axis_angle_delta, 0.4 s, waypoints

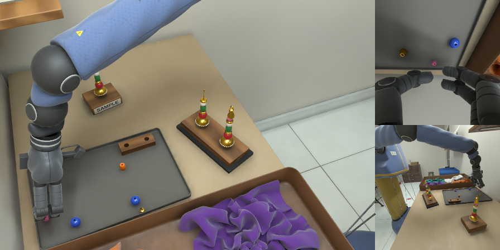R 1081 -130 66, 26 27 -93, -35 92 17, 16, tips 0 -20 159, 15 19 160, -15 19 161. Base. Camera 807 324 820, -9 -66 -75, -99 13 1

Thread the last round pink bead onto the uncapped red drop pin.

position: 1.3 0.5 -2.1; rotation: -0.01 -0.09 1.00 5.6; gripper: 1.7; thumb: 0.0 0.0 0.0; index: 0.0 0.0 0.0; middle: 0.0 0.0 0.0
base: 0.0 0.0 0.0
